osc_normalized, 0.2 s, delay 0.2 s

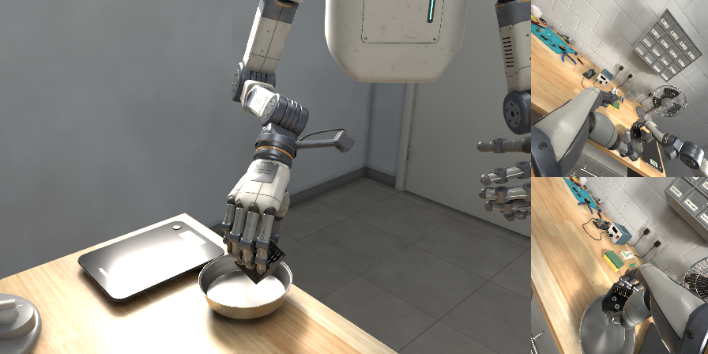R 385 -217 107, 20 -7 -98, 95 -23 21, 48, tips 15 14 124, 21 78 126, 4 75 126, -12 72 122, -27 73 109. L 412 68 270, -26 -94 -22, -97 25 5, 96, tips 15 12 123, 21 -106 124, 4 -106 125, -13 -107 122, -28 -104 102. Camera 1006 -165 506, -91 -7 -40, -8 100 -1

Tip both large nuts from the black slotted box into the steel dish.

[-0.050, -0.096, -0.024, -0.213, 0.093, 0.053, 0.32, 0.000, 0.000, 0.000, 0.000, 0.000, 0.000, 0.000, 0.000, 0.000, 0.000, 0.000, 0.000, 0.000, 0.000, 0.000, 0.000, 0.000, 0.000, 0.000, 0.000, 0.000, -1.00, 0.000, 0.000, 0.000, 0.000, 0.000, 0.000, 0.000, 0.000, 0.000, 0.000, 0.000, 0.000, 0.000, 0.000, 0.000]
